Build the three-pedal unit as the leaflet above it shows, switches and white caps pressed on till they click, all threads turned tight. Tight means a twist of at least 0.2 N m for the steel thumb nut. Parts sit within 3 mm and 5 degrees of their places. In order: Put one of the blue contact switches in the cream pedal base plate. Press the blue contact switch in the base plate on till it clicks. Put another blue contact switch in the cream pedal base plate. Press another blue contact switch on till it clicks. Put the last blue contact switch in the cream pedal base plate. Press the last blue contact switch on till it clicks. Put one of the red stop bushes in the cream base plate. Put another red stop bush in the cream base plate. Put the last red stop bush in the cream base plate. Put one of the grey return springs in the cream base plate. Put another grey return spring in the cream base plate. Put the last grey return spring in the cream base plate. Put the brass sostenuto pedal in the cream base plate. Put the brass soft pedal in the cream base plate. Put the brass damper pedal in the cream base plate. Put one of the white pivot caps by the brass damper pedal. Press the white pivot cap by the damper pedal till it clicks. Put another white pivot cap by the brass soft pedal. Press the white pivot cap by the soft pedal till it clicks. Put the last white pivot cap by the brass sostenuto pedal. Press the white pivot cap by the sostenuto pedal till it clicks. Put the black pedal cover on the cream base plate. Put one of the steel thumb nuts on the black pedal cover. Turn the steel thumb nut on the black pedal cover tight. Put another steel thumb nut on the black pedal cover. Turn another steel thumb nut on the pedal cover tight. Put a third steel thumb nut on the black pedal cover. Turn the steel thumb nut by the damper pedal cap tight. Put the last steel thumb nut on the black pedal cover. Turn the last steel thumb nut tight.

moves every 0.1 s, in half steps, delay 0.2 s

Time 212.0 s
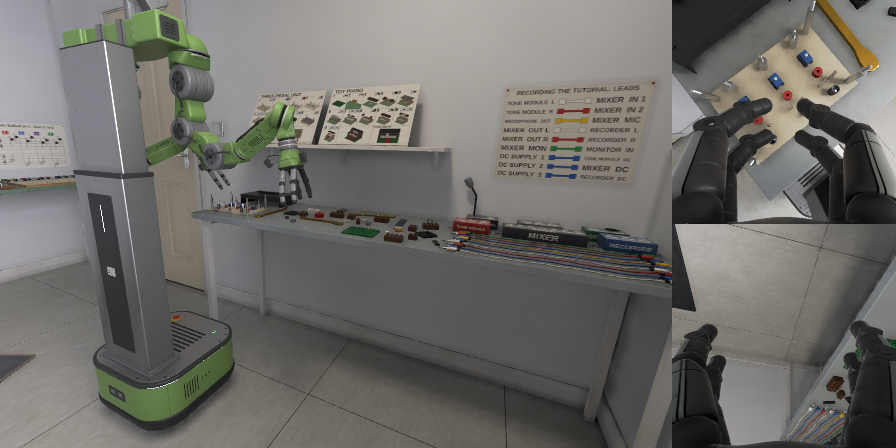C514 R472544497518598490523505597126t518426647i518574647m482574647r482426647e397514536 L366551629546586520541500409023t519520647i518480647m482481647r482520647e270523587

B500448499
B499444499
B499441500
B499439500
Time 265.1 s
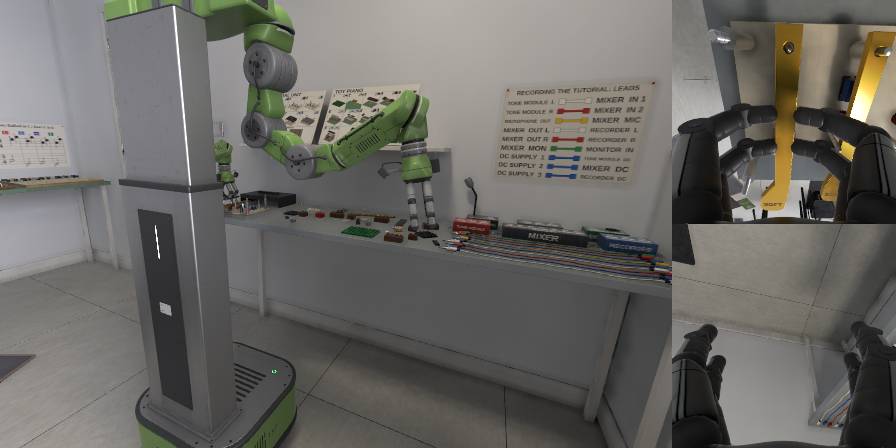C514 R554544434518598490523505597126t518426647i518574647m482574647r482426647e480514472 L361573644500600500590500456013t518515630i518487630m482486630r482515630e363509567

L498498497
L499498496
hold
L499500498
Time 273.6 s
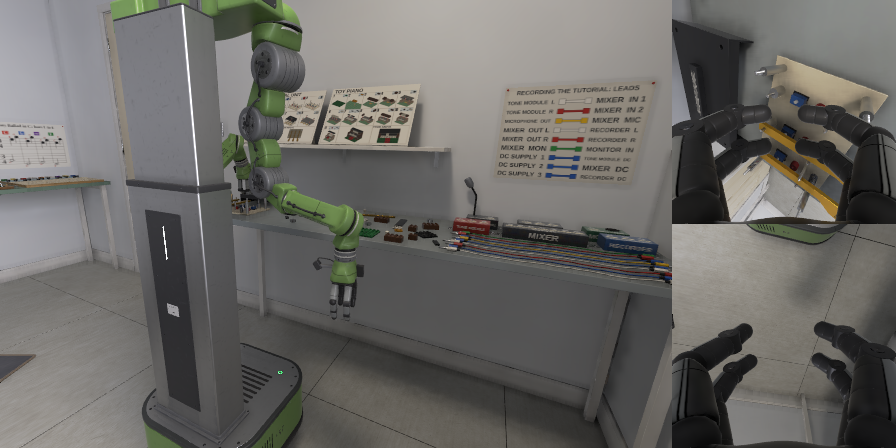C514 R510614449500600500523500597060t518462647i518538647m482538647r482462647e449531493 L400557627512586549481551416022t519519631i518481630m482481630r482519631e371532528

R502502499 B512454500
B513449500
B514444500
B516441500
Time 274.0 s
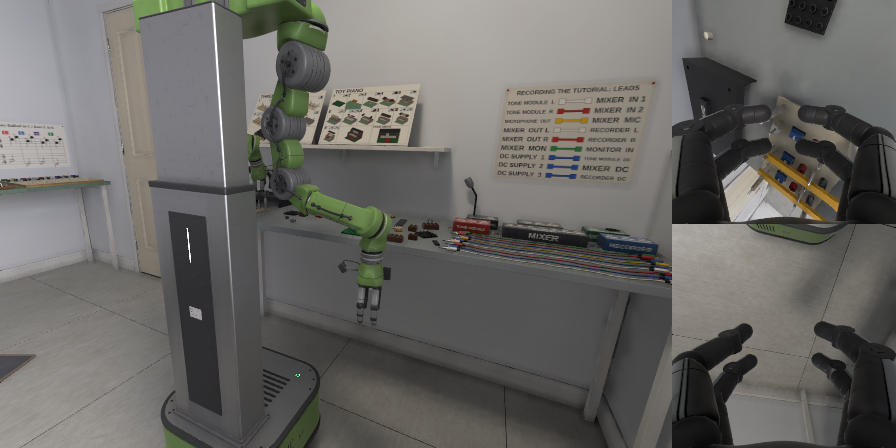C514 R529615446500600500523500597060t518462647i518538647m482538647r482462647e467531490 L419557623512586549481551416022t519519631i518481630m482481630r482519631e388532524

B516438500
B517435500
B517433500
B518432500
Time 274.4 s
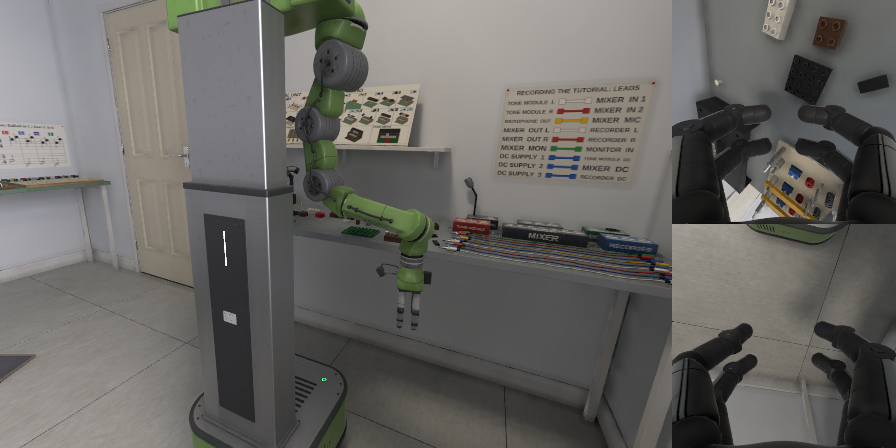C514 R551615441500600500523500597060t518462647i518538647m482538647r482462647e492531485 L442557618511586549481551416022t519519631i518481630m482481630r482519631e414532519

B518431500
B518431500
B518432500
B518433500
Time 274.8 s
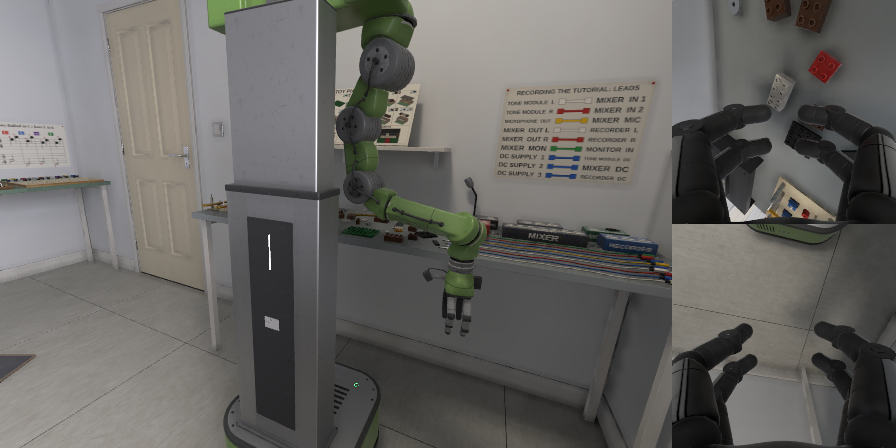C514 R585615435500600500523500597060t518462647i518538647m482538647r482462647e522531479 L475557612511586549481551416022t519519631i518481630m482481630r482519631e444532514

B517435500
B516437500
B515441501
B514445501
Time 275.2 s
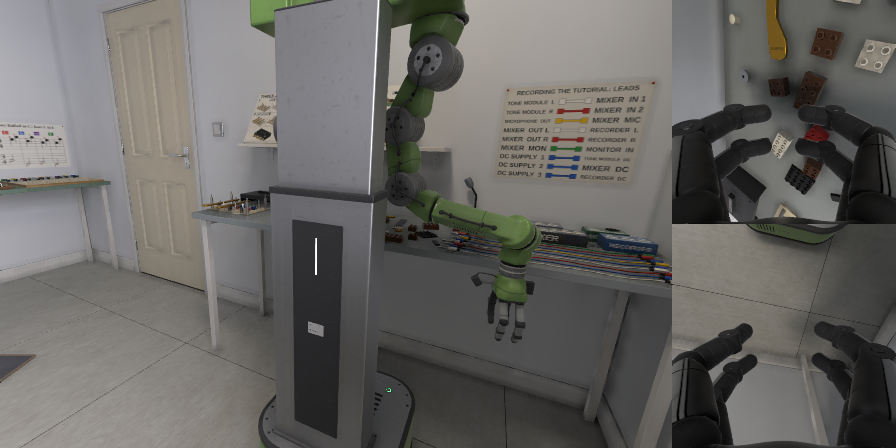C514 R614615429500600500523500597060t518462647i518538647m482538647r482462647e551531474 L505557606511586549481551416022t519519631i518481630m482481630r482519631e473532508

B513450500
B512454500
B511459500
B509465500
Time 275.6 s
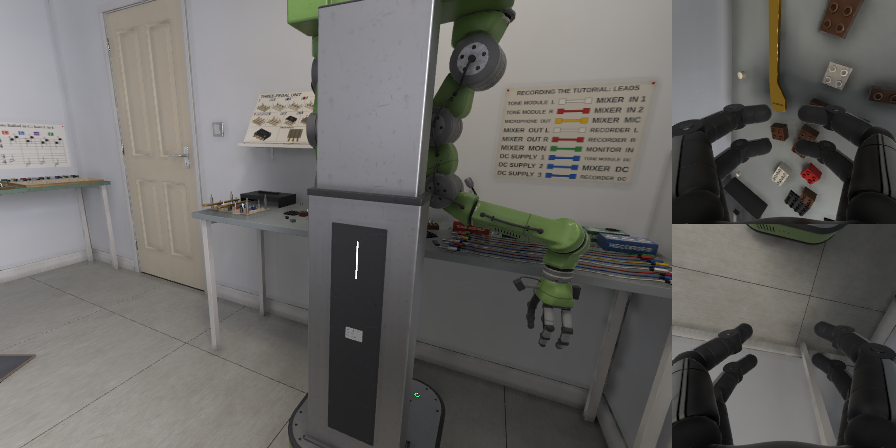C514 R638615425500600500522500597060t518462647i518538647m482538647r482462647e575531469 L528557602511586549481551416022t519519631i518481630m482481630r482519631e497532503

B507471500
B505478500
B504485500
B503491500
